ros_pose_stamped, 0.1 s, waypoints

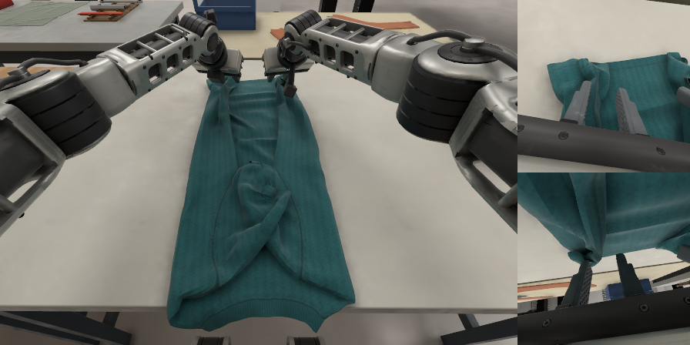R 751 -53 854, 67 16 -72, -23 97 0, 34. L 751 82 851, 68 -16 -72, -23 -97 0, 34. Base. Head 0 48. Camera 119 0 1155, 67 0 -74, 0 -100 0
right_pose: {position: {x: 0.7505, y: -0.0528, z: 0.8536}, orientation: {x: -0.107, y: 0.922, z: 0.042, w: 0.371}}
right_gripper: {position: 0.0339}
left_pose: {position: {x: 0.7513, y: 0.0821, z: 0.8509}, orientation: {x: 0.921, y: -0.107, z: 0.373, w: 0.043}}
left_gripper: {position: 0.0340}
base: {forward: 0.0000, left: 0.0000, turn_left: 0.000}
head: {pan: 0.001, tilt: 0.837}

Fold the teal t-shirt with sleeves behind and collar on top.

right_pose: {position: {x: 0.7205, y: -0.0628, z: 0.8836}, orientation: {x: -0.107, y: 0.920, z: 0.042, w: 0.374}}
right_gripper: {position: 0.0338}
left_pose: {position: {x: 0.7213, y: 0.0921, z: 0.8809}, orientation: {x: 0.922, y: -0.112, z: 0.368, w: 0.043}}
base: {forward: 0.0002, left: -0.0001, turn_left: 0.000}
head: {pan: 0.001, tilt: 0.854}
